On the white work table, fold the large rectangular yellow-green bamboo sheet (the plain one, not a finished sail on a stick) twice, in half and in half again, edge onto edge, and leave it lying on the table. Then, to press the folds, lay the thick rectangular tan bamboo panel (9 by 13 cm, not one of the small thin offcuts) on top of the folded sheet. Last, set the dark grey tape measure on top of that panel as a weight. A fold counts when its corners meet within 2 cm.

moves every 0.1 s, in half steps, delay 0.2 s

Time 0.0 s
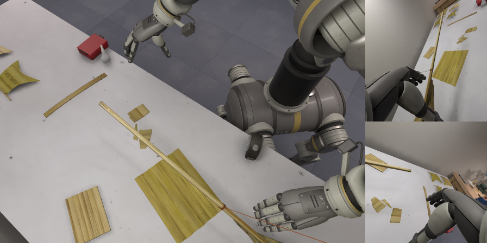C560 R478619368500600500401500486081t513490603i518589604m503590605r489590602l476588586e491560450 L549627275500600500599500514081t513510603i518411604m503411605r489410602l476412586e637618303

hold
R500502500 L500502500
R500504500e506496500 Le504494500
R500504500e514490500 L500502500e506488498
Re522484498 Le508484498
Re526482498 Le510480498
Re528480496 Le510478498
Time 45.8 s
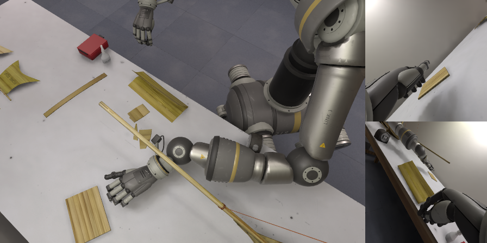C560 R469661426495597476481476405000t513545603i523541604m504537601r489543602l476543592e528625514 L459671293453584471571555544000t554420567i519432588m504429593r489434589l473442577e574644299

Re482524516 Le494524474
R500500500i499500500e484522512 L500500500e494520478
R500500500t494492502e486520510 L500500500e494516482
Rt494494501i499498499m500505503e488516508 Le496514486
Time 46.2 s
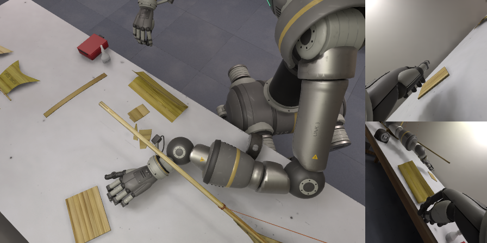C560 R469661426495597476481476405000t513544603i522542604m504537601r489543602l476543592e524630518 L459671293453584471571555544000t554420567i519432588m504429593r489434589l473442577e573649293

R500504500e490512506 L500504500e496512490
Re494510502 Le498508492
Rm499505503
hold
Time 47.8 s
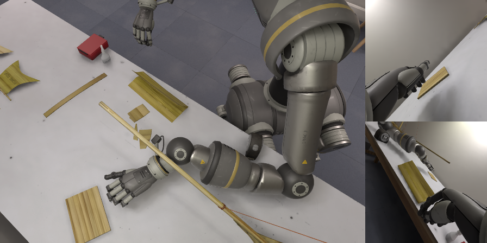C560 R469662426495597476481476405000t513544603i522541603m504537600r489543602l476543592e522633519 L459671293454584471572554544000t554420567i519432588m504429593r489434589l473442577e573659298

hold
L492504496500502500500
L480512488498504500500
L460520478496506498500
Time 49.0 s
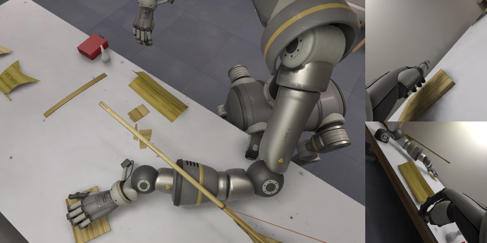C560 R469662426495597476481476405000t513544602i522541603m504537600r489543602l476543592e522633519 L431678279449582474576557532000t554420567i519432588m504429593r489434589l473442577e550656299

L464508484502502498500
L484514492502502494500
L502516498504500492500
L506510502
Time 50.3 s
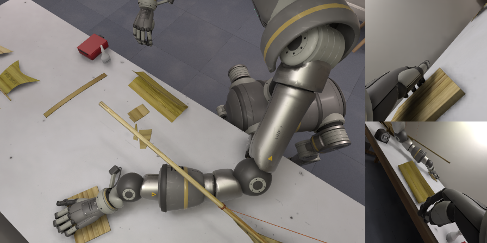C560 R469662426495597476481476405000t513544602i522541603m504537600r489543602l476543592e522633519 L428681278454585476579552533000t554420567i519432588m504428593r489434589l473442577e546653297

L550502523502496496500m500504500
L552502523502494496500
L552502523502494494500
L552502525502494494500
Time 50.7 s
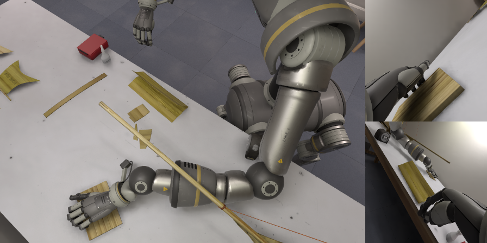C560 R469662426495597476481476405000t513544602i522541603m504537600r489543602l476543592e522633519 L437681282456586476579550535000t554420567i519432588m504428593r489434589l473442577e556655296

L554502525504492494500
L554502525504492492500m499503500e536498494
L552502527504492492500e532496492
L548502528504492492500
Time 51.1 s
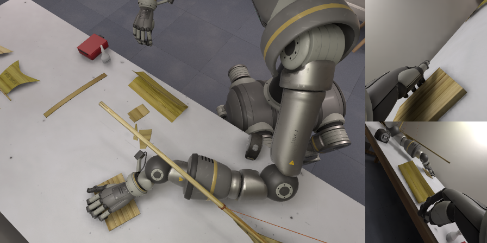C560 R469662426495597476481476405000t513544602i522541603m504537600r489543602l476543592e522633519 L449681288460589476579546540000t554420567i519432588m504429593r489434589l473442577e564656295

L538502522504494492500m500503500
L528502514504496494500
L516502508
hold
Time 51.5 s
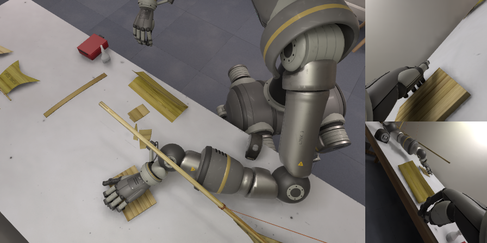C560 R469662426495597476481476405000t513544602i522541603m504537600r489543602l476543592e522633519 L458680293466591476579541544000t554420567i519432588m503429593r489434589l473442577e569655294

hold
L500504500m501503500
hold
R500502500 L500506500
R500504500e502496496 Le500496506
Re506492494 L500508502e502492510
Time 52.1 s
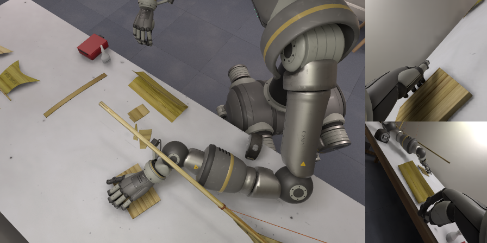C560 R469662426495597476481476405000t513544602i522541603m504537600r489543602l476543592e522633519 L460680293467591476579541545000t554420567i519432588m504430593r489434589l473442577e570655294

Re508488492 L502508502m500502501e502488512
R500504500e510488492 Le502486514
Re512484490 L502510500e502484518
Re512482488 Le502482520
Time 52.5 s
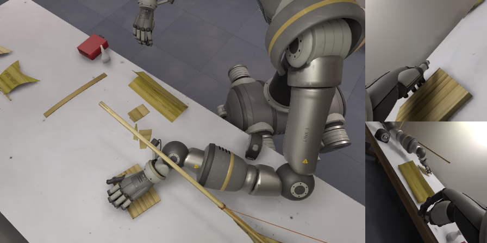C560 R469662426495597476481476405000t513544602i522541603m504537600r489543602l476543592e524631518 L460680293466591476579541545000t554420567i519432588m504430593r489434589l473442577e571653296

R500504498e514480486 Le502478524
R500504498500500498500e516478482 Lm500501501e502476526
R500502500e518476482 L502512500e500472528
Re518476480 Le500470528
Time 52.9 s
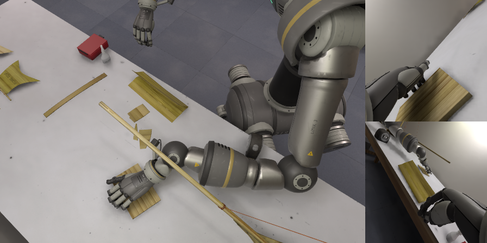C560 R469662426496597476481475405000t513544602i522541603m504537600r489543602l476543592e527626515 L459680293466591476579541545000t554420567i519432588m504430593r489434589l473442577e571648301

Re518476480 Le498470530
Re518474478 Le496470530
Re518474478 Le494468532
R500502500e518474476 L502510500m499500501e494466532
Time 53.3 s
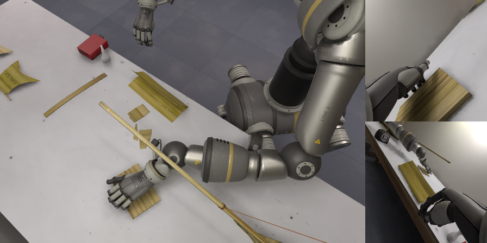C560 R469662426496597476481475405000t513544602i522541603m504537600r489543602l476543592e531621511 L460680293466591476579541545000t554420567i519432588m504430593r489434589l473442577e572641307

Re518474476 Le492464534
Re516472474 Le488462534
R500500500e516472472 L502508500e486460534
Re514474472 Le484460534
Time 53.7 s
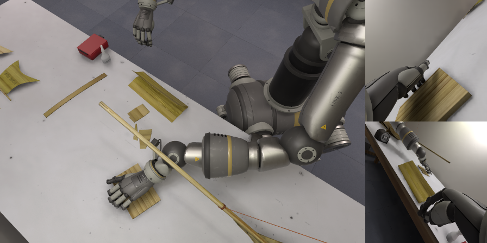C560 R469662426496597476481475405000t513544602i522541603m504537600r489543602l476543592e534615505 L460680293466591476579541545000t554420567i519432588m504430593r489434589l473442577e570633314

Re512478476 L500506498m500500502e484464532
R500500500i499499499e510480480 Le484468528
Re508484484 Le486474522
R498496498e506486488 L500504500e488478518
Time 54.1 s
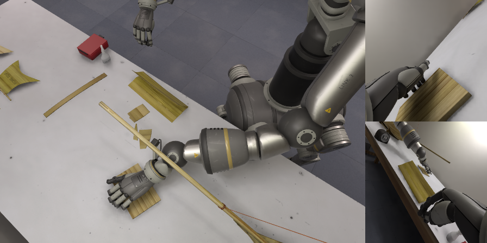C560 R470662426496597476481476405000t513544602i522541603m504537600r489543602l476543592e537610499 L460680293466591476579541545000t554420567i519432588m504430593r489434589l473442577e567625320

Ri499499500e504490492 Le490484514
R498498500500500502500 Lm501499501
hold
hold
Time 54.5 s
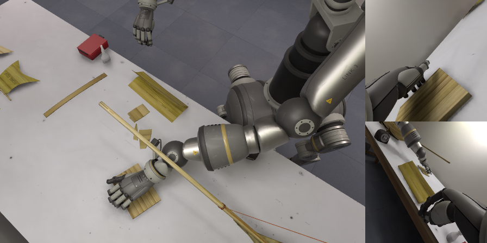C560 R470662426495597476481475405000t513544602i521541603m504537600r489543602l476543592e538608497 L460680294467591476579541545000t554420567i519432588m504429593r489434589l473442577e566621323

hold
hold
hold
L510504506502500496500
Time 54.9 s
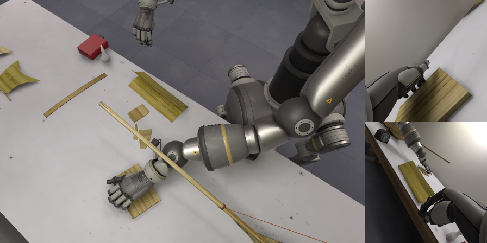C560 R469662426495597476481475405000t513544602i521541603m504537600r489543602l476543592e538608497 L460680293467591476579541545000t554420567i519432588m504429593r489434589l473442577e566621323

Ri500499499 L524504516502498496500
Rt494494501i500499500 L538504524502498494500m500503501
L548502532504496492500
L554502533504496492500m500506500
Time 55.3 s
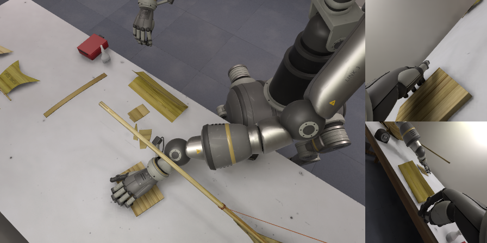C560 R469662426495597476481475405000t513544602i522541603m504537600r489543602l476543592e538608497 L466680297470592477580538547000t554420567i519432588m504425594r489434589l473442577e571623322

L554504535504494494500
L554504535504494496500m500507499e550512497
L554504535504494496500e548510498
L554504535502492496500m499507499e546512504
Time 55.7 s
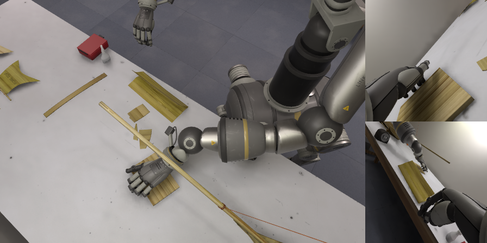C560 R469662426495597476481475405000t513544602i522541604m504537600r489543602l476543592e538607497 L477680305473594478579534551000t554420567i519432588m504428594r489434589l473442577e583627320

L552504539502492498500
L552504541500492500500
L552506539500492500500
L552506539500494500500m501503501
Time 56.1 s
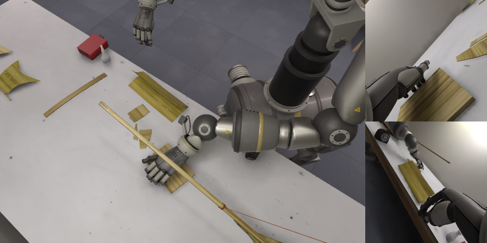C560 R469662426495597476481475405000t513544602i522541604m504537600r489543602l476543592e538607497 L487680312475594477577534555000t554420567i519432588m503431592r489434589l473442577e593630322

L550506541500494500500m501502501
L550504543498492500500
L550506543498492500500m500502501e538510522
L550506543500492502500e538508520
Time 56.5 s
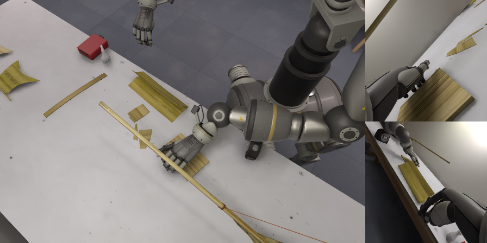C560 R469662426495597476481475405000t513544602i522541604m504537600r489543602l476543592e538607497 L498680321475593474573535558000t554420567i519432588m504430593r489434589l473442577e602633327

L550506543500492502500m500502501
L548504546500492500500
L546504546500492498500
L546504546500492500500
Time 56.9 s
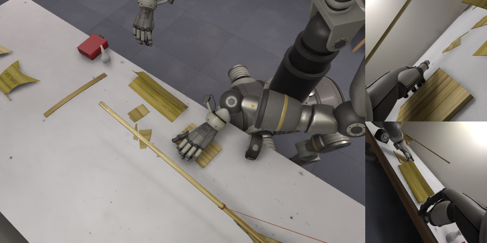C560 R469662426495597476481475405000t513544602i522541604m504537600r489543602l476543592e538607497 L508680330475593472569537562000t554420567i519432588m504429594r489434589l473442577e610635332

L544504546500494500500
Rm499506503 L538504540500494498500
L532504534
L526504528502496500500e516500512
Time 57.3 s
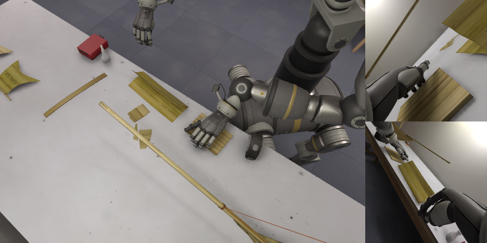C560 R469662426495597476481475405000t513544602i522541604m504537600r489543602l476543592e538607497 L517680339477593470566538565000t554420567i519432588m504429594r489434589l473442577e617636338

L524504526
L522504524m500503500
L520504526502498498500
L520504524
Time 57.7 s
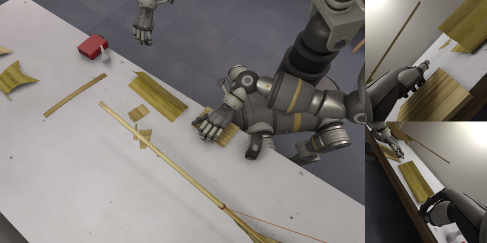C560 R469662426495597476481475405000t513544602i522541604m504537600r489543602l476543592e538607497 L523680345477593470565538566000t554420567i519432588m504429594r489434589l473442577e621636341

L518504518500498500500
L510504510m500504500
hold
Lm501504499
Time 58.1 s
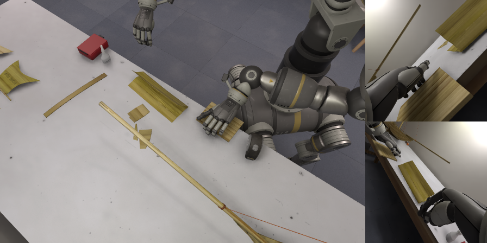C560 R469662426495597476481475405000t513544602i522541604m504537600r489543602l476543592e538607497 L526680348477592470564538567000t554420567i519432588m504429593r489434589l473442577e623636344

hold
L500502500
L496496496
L492486490m500502501
L492466490m499500501
L496450496502504498500m499498501
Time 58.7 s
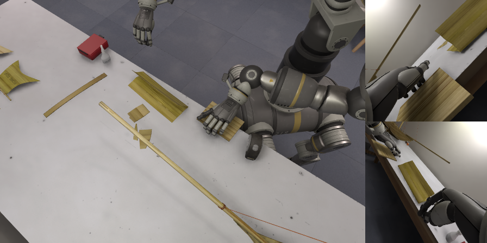C560 R469662426495597476481475405000t513544602i522541604m504537600r489543602l476543592e538607497 L525680348478593470564537567000t554420567i519432588m505432593r489434589l473442577e622636343

Rm498506504 L498454506502516496500m499497500
L496466514502528496500m500498500e506488456
L498478520504534496500
L498484520504536496500
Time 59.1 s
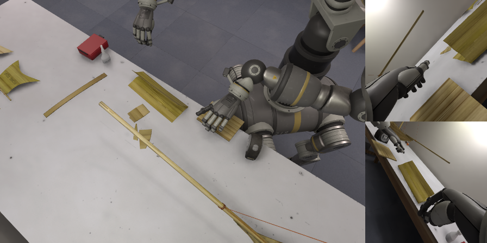C560 R469662426495597476481475405000t512544602i522541604m503537600r489543602l476543592e538607497 L524670348477593473570535562000t554420567i519432588m504430593r489434589l473442577e623635338

R500500500 L498488520504536496500
Rm499506504 L498488520504536496500
L496488520504536496500
L496488518504534496500
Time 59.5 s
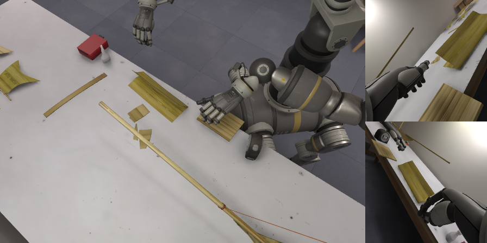C560 R469662426495597476481475405000t512544602i522541604m503536600r489543602l476543592e538607497 L524667353474595482585531542000t554420567i519432588m504430593r489434589l473442577e624631327

L498488518506534494500
L498488520506536494500e477472442
L496488520504536496500e473470444
L496490518504534496500e474472452
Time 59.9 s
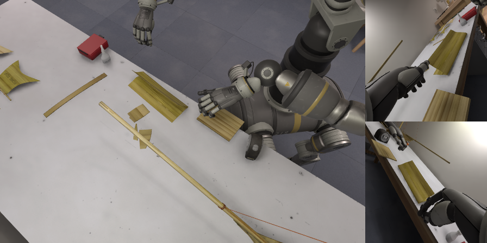C560 R469662426495597476481475405000t513544602i522541604m504536600r489543602l476543592e538607497 L523664357474596493595527518000t554420567i519432588m504430593r489434589l473442577e621626316

L498490516504526496500e478478464
L498492510502518498500
L500496506502510498500
hold
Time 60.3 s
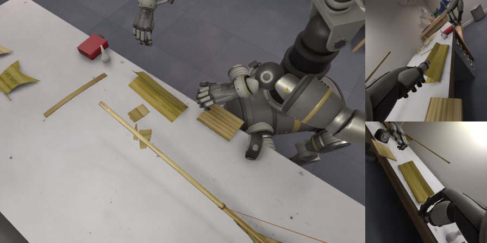C560 R469662426495597476481475405000t513544602i522541604m504536600r489543602l476543592e538607497 L523662362476597501597524496000t554420567i519432588m504430593r489434589l473442577e616621308

hold
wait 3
L498500500
hold
L498500500
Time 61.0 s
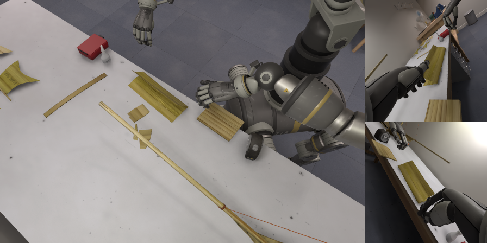C560 R469662426495597476481475405000t513544602i522541604m504536600r489543602l476543592e538607497 L523662362477597502597523494000t554420567i519432588m504430593r489434589l473442577e615620307

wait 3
Lt500499499i500495503m500497502r500499500
Lt498497498i501476507m500483507r500491504l500497502
Lt496495497i502458501m500463505r499474508l498486506
Lt496495496i503457491m500451494r497457501l496470505
